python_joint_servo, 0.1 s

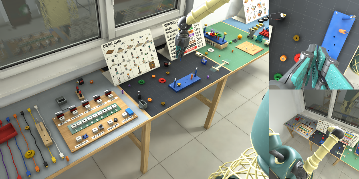R joints 123 16 24 90 -43 -45 -55, 822 -179 198, 1 0 -100, -100 2 -1, 5. Torso joints 703. Base. Camera 18 859 1017, 58 -47 -66, -63 -78 0
arm.servo_j([2.153, 0.286, 0.414, 1.579, -0.745, -0.782, -0.967])
arm.gripper.move(0.005)
torso.move(0.703)
base.move(0.000, 0.000, 0.000)

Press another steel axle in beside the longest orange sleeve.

arm.servo_j([2.149, 0.281, 0.415, 1.570, -0.743, -0.789, -0.969])
arm.gripper.move(0.000)
base.move(-0.009, 0.000, -0.029)
